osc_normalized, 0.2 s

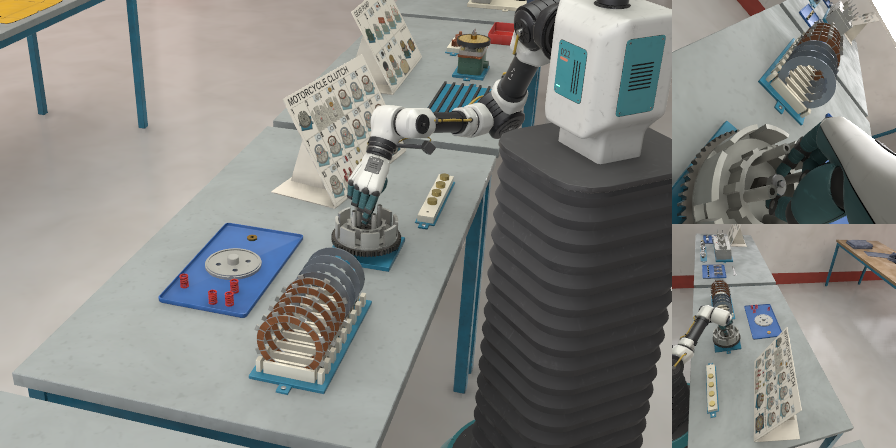R 371 -271 91, 16 -8 -98, 66 75 5, 9, tips 14 29 125, 15 62 125, 7 44 65, -10 42 58, -21 41 53. Base. Camera 1212 1390 1054, -37 -80 -47, -91 41 1

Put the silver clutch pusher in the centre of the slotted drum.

[0.003, -0.003, -0.027, 0.000, 0.000, 0.000, 1.00, 0.000, 0.000, 0.000, 0.000, 0.000, 0.000, 0.000, 0.000, 0.000, 0.000, 0.000, 0.000, 0.000, 0.000, 0.000, 0.000, 0.000, 0.000]
